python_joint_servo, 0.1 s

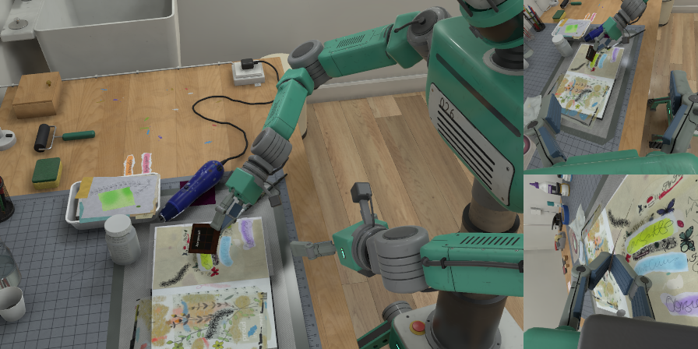R joints 49 49 110 111 20 38 -41, 589 -171 845, 74 45 -49, -42 -25 -87, 2. L joints 145 48 31 121 7 -27 95, 452 152 1092, 16 -84 -51, -98 -20 2, 116. Torso joints 293. Base. Camera 734 840 1851, -19 -74 -65, -96 29 -5
right.servo_j([0.856, 0.847, 1.917, 1.942, 0.357, 0.658, -0.720])
right.gripper.move(0.002)
left.servo_j([2.532, 0.839, 0.545, 2.115, 0.119, -0.466, 1.656])
left.gripper.move(0.116)
torso.move(0.293)
base.move(0.000, 0.000, 0.000)

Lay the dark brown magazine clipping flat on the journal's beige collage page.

right.servo_j([0.845, 0.850, 1.893, 1.922, 0.354, 0.644, -0.722])
right.gripper.move(0.000)
